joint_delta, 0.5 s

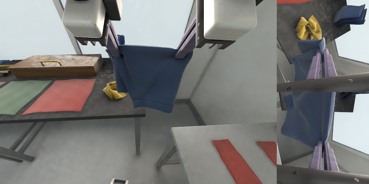R joints 123 31 -75 113 89 -101 -8, 451 -91 340, 64 3 -76, 76 -1 64, 7. L joints 126 32 -79 114 91 -101 170, 450 109 338, 64 3 -77, 77 -1 64, 7. Torso joints 267. Base. Head 6 43. Camera 153 8 441, 73 7 -68, 10 -100 0

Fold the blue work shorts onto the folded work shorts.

R501499500500500499500501 L500501501501500500501497 B500500508 E501500
